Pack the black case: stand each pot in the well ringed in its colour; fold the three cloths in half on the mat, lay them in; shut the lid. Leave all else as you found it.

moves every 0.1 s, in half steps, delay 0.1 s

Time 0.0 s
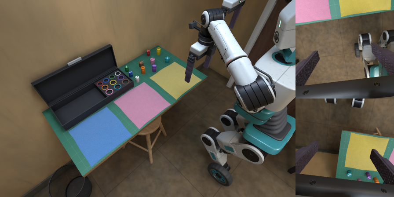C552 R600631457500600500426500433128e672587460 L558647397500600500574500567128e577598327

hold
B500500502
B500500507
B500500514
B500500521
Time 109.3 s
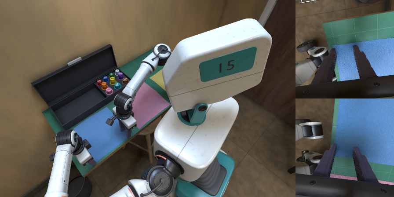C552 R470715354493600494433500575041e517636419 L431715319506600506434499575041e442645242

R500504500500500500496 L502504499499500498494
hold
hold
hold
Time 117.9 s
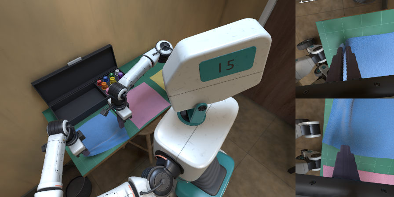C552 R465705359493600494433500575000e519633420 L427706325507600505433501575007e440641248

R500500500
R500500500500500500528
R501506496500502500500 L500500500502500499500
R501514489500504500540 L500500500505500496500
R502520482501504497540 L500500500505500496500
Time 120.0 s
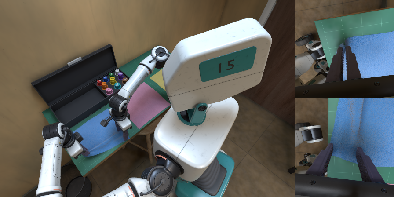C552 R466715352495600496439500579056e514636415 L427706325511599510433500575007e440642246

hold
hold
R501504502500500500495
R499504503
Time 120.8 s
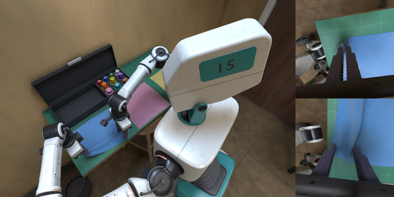C552 R466715353495600495439500579040e514637415 L427706325511599510433500575007e440642246

R498504505500500500496
hold
R498504505502500499496
R496504506
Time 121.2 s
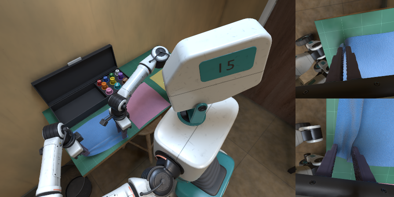C552 R465715353495600495439500579032e514637415 L427706325511599510433500575007e440642246

R498504505500500500496
R496504506 L500500500
R498504505501500502495
R496504506
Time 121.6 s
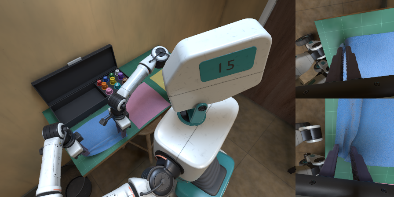C552 R465715354495600495439501579024e514637415 L427706325511599510433500575007e440642246

R498504505500500500496
R496504506
R498504507502500499495
R498504507
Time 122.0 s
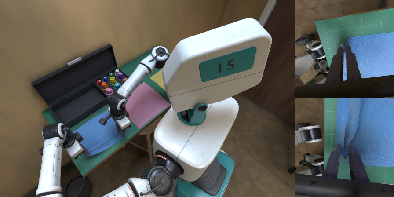C552 R464715354495600495439501579016e515637416 L427706325511599510433500575007e440642246

R498504505500500500496
R496504508
R496504508503500501495
R496504508503500501500
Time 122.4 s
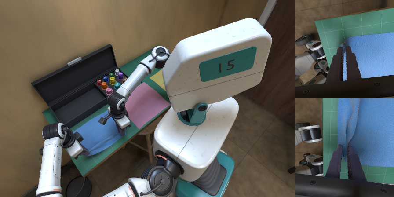C552 R464715355495600495439501579011e515637416 L427706325511599510433500575007e440642246

R496506506502500499495
R496506508500500500495
R496506508
hold
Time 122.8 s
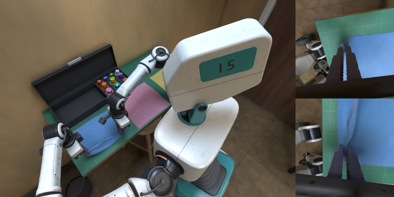C552 R464715355495600495439501579009e515637416 L427706325511599510433500575007e440642246

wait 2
R498504505
R499502503
R500498500501498502500
R499496503
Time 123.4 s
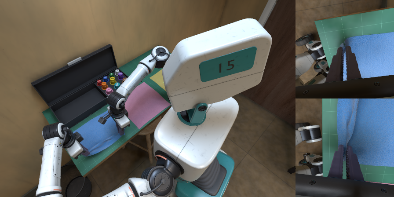C552 R464715355495600495439501579007e515637416 L427706325511599510433500575007e440642246

R498492505499498504500 L498498501
R494486508499498504500
R492480509499498503500 L497494503
R491478510499498503500 L494492506
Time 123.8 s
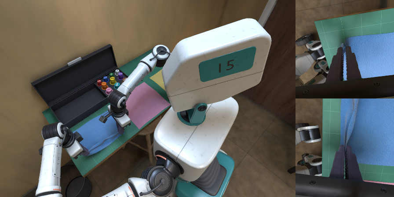C552 R464713356493600494438500578004e516636417 L426705325511599510433500575007e440642246

R487476513499496503500 L491488511
R486474515497496503500 L490486514
R487476517 L488484515
R487478517498498501500 L486484515
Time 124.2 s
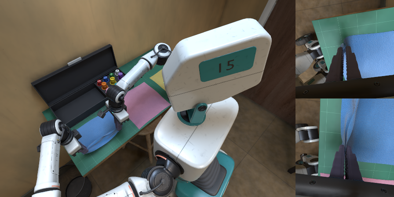C552 R461707358491599492436500577004e517635419 L425703327512599510433500575007e439641249

R485480518499498503500 L485486518
R485482518497498503500 L485490518
R485484518497498503500 L484492516
R486488515499498503500 L486492513
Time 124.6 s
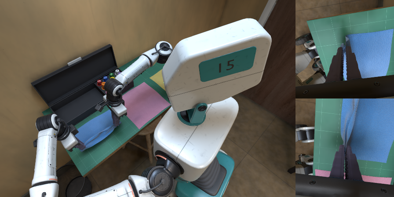C552 R458703362489599491435500576004e519634421 L422700330512599510433500575007e438639253

R491494510 L492496509
hold
hold
hold
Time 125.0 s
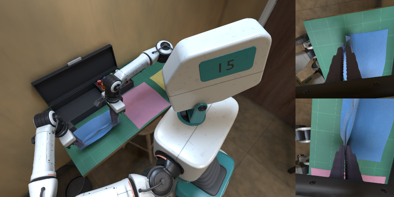C552 R456701364488599490434500575004e519634422 L420699333512599510433500575007e437638255

hold
hold
R494502508 L491500510
R487502517 L482502521
R484506522 L477508527
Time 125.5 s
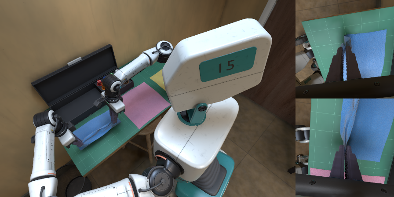C552 R455701365488599490434500575004e519634422 L418699334511599510433500575007e437638256

R484508520 L476512527
R484512520 L476516527
R484516520 L476520527
R484518520 L477522527e493500530
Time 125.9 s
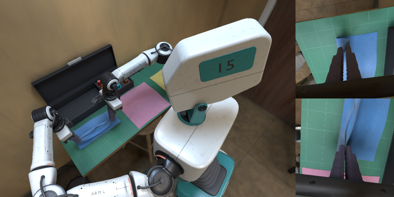C552 R451704370488599490434500575004e519636422 L413702340512599510433501575007e435639263

R485520518 L479524526e495502527
R487520517 L481526524e495504527
R488522515 L481528519
R490520514 L484524516
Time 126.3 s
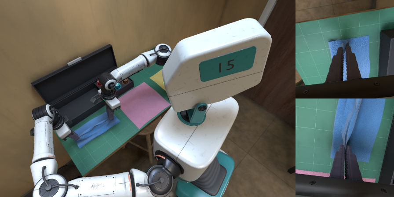C552 R448708374488599490434500575004e519639423 L409707345512599510434501575007e433639270

R493516511 L488520515
R496510506 L494512508
hold
L500500500
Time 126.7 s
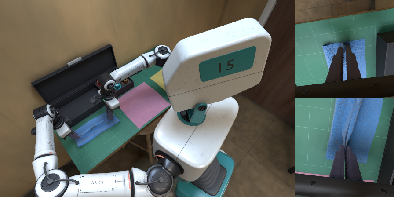C552 R447711376488599490434500575004e518641423 L407711348512599510433500575007e432641274

hold
L499500498
R504498494 L504500494
R509500490500498500540 L509500490502500499540
R508500493500498500540 L508500491502500499540
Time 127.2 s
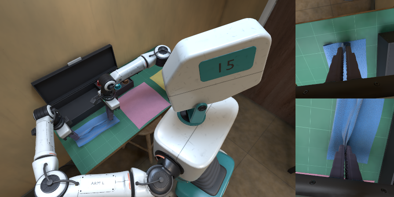C552 R447711375488599490434500575004e518641423 L407711347512599510434500575007e432641273

R503500497500500500540 L503500497500500500540
R500500500500502500540 L500500500500500500530
R500500500500500500536
hold
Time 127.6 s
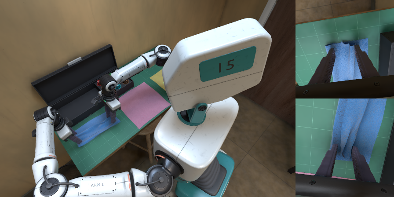C552 R448711374488599490434500575044e519641423 L408711346512599511434500575047e433641271

hold
hold
R500498500499500498506 L500498500500500500506
R500488500 L500488500
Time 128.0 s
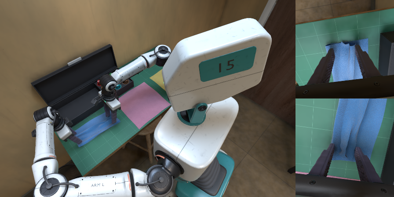C552 R448711374488599490434500575056e519641423 L408711346512599511433500575056e433641271

R499476498 L500474500
R500456500 L500456500
R500442500 L500444500
R500440500 L500440500
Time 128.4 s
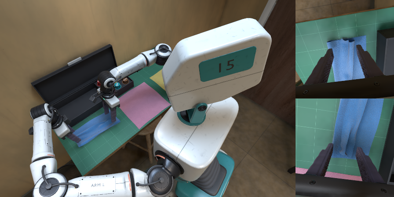C552 R448706374489599490434500575056e519638422 L408705346512599511433500575056e433639271

R500446500 L500446500
R500468500500500500500 L500468500
hold
L500500500
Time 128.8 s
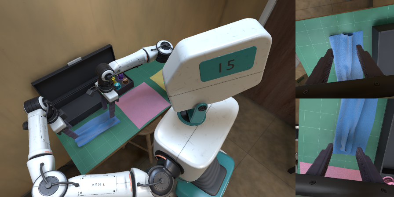C552 R448695374488599490434500575056e519633421 L408695346512599511434499575056e434636272

R500500500
R501504497500500500460 L504502499498500501460
R507522485500500500460 L523522492500500500460
R516544473500500500460 L540544486500500500460
R517554471 L540554486
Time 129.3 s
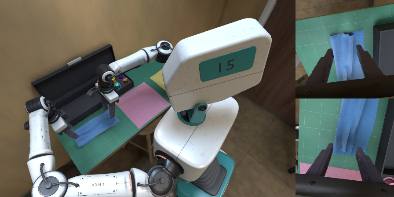C552 R449697373489599490434500575056e519634421 L410696345511599511434500575056e434636270

R512552479500500500460 L531554492499500498460e502512480
R505548490500500500469e496516501 L517548494499500498475
R502542495e499512503 L506540498
R502534499 L500534500
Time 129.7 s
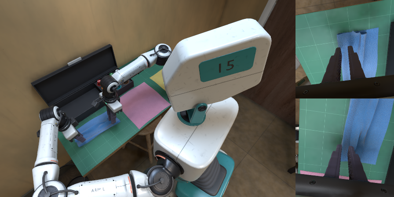C552 R451708368489599490434500575016e518638422 L417708343512599510433500575016e434639265

R498526501 L498528501
R495516504 L497516503
R492508509 L494508506
R487502517 L491502511
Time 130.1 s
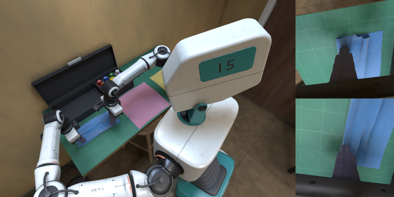C552 R451714368488599490434500575000e518641422 L416714343512599510433500575000e433641266

R484500520 L488500515
R480500522 L485500518
R480500522 L483500518
R479500524 L483500518
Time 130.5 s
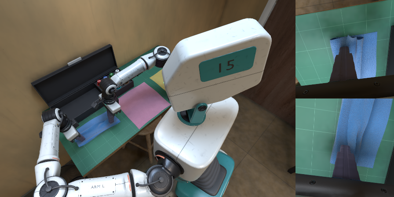C552 R448714372489599490434500575000e517642422 L414714346512599510433500575000e433642270

R479500524 L483500518
R479500524 L485500518
R479500524 L485500518
R479500524 L485500518
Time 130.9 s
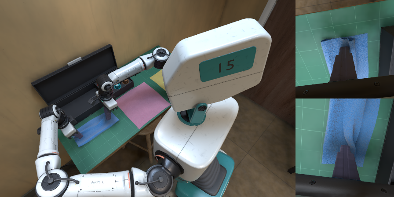C552 R443714378489599490434500575000e516643421 L410714350512599510434501575000e432642275

R481500524 L485498518
R483496518 L487494517
R486490515 L488490515
R488484515 L487486513
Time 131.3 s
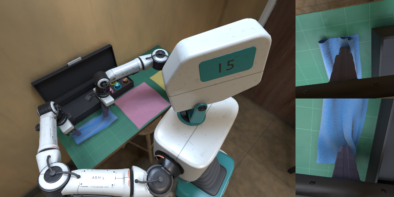C552 R439714382489599490434500575000e515644420 L407714354512599510433500575000e432642280

R488480515 L487480513
R489474512 L489474512
R492468509 L491470510
R496460501 L498460505
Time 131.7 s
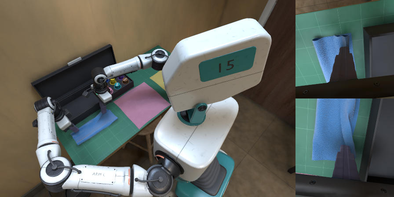C552 R436709385488599490434500575000e515643418 L405709357512599510433500575000e432641284

R502452495 L503452497
R513448487 L512446485
R517448482 L517448482
R513468487 L513468487
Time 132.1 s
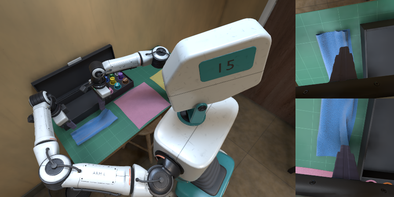C552 R437699385488599490434500575000e515638417 L405699356512599510433500575000e433637283

hold
hold
R500500500
R501500497500500500522 L499500498500500500522
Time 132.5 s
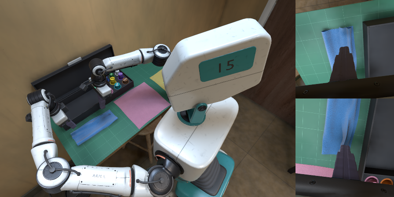C552 R438695383488599490434500575000e516636417 L407695355512599510433500575000e433636281

R507506496503500501500 L501506491501500504500
R514516493506500500540 L505516484503500508540
R525524487509500501534 L511524475503500508540e502500457
R532530483509500501500 L512530468503500508540
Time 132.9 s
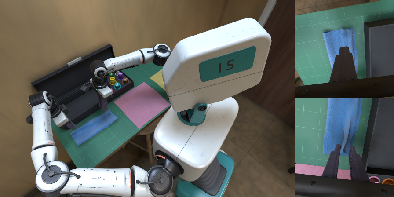C552 R440697382488599492434498575031e517635418 L407697353509599511433498575000e433636277

R538538481507500502500 L517538463503500508523
R537546479507500502500 L516546461503500508500
R530546483508500499500 L512548468500500506500
R520542489508500499500 L508542480500500506500
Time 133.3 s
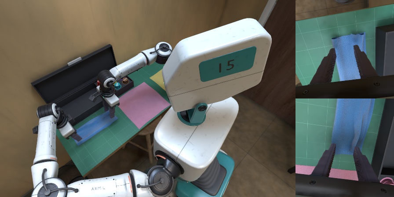C552 R448705378486599498434492575044e519636422 L410705345503599513434492575044e434638266

R511534494 L504532492501500504500
R506524498 L501524497
R500518500 L501520497
R500516500 L499516498
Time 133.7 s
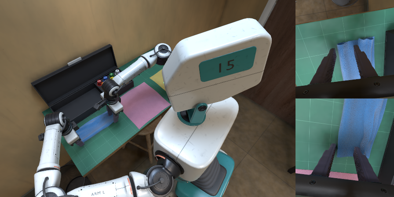C552 R451713376487599502434489574044e518638422 L412713343500599514434489574044e434641262

R500512500 L500510500
R500508500 L500508500
R500506500
hold
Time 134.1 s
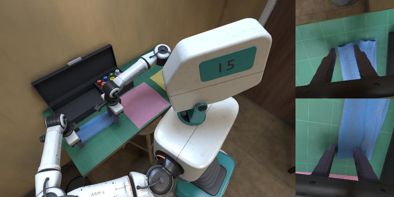C552 R451715376487599502434490574044e518639422 L411715342500599514434489574044e434642262

hold
R500504500500500500497 L500504500500500500497
R500504500500500500493 L500504500500500500493
R500504500503500501500 L502504499503500501500
R500502500503502503494 L504504499503500501489
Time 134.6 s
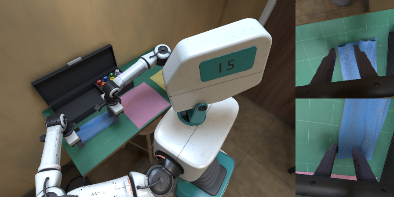C552 R451715376487599502434490574037e518639422 L412715342499599513434489574044e434642262

R501502497503500503500 L503504497503500501500
R501502497503500501497 L501502497503500501497
R503502497503500501500 L501502497503500501500
R501502497503500501496 L502502499503500501497
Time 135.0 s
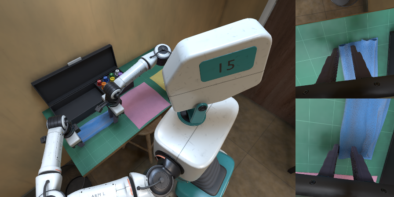C552 R451715376485599504434487574029e518638421 L412715342498599515434487574029e435642260

R503502497501500502500 L501504497503500501500
R501502497501500502497 L501502497503500501496
R503502497503500501500 L503502497503500501500
R501502497503500501497 L501502497503500503496
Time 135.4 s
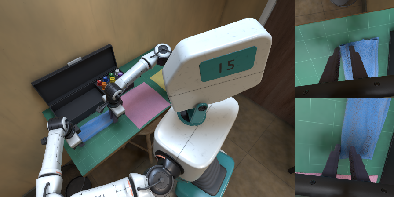C552 R452715375484599505435485574022e518638421 L413715341497599517434485574022e435643258

R502502495503500501500
R501502497501500502496 L501502497501500502497
R502502495501500502500 L503502497503500501500
R501500497503500501497 L503502497503500501497
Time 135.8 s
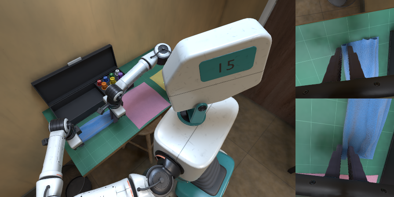C552 R452715375482598507435483574015e518637421 L413715341495598518435483574015e436643256

R503500497503500501500 L503502497503500501500
R501500497501500504497 L501502497503500501497
R501500497 L503500497
R501500497503500501495e501490496 L503500497501500502500
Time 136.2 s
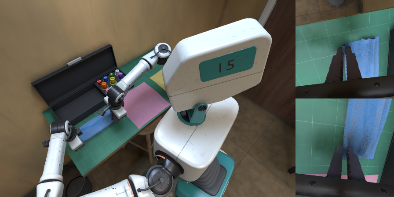C552 R453715374480598508435481574011e518636421 L413715340494598521435480573008e437643254

R503500497503500501495 L503500497501500502495
R503500497503500501495
R500500500500500500495
R500500500500500500495
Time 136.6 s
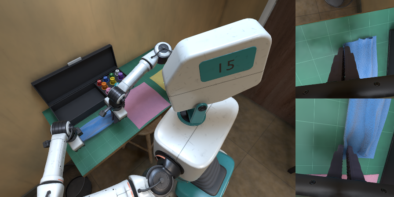C552 R453715374480597510435479573009e518635420 L414714340492597521435479573003e437644253

hold
hold
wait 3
R500498500 L501502497
R498494501 L501498497
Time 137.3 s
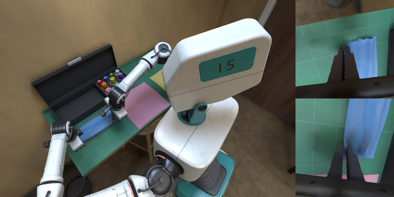C552 R453715374480597510435479573009e518635420 L414714340492597521435479573003e437644253

R498490501 L502492499501500497500
R496486499498500501500 L501486504
R494480502497498503500 L498480507502500499500
R492476507 L496476512503500497500
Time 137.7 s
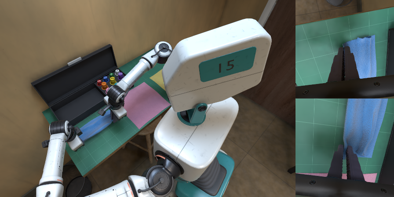C552 R453713374479597509435479573009e518634420 L414713340494597522435479573003e437643253

R487472511499500503500 L491470516e498482513
R484466516498500501500 L484464516502502499500
R482458521498500501500 L482458521
R479456524 L481456524
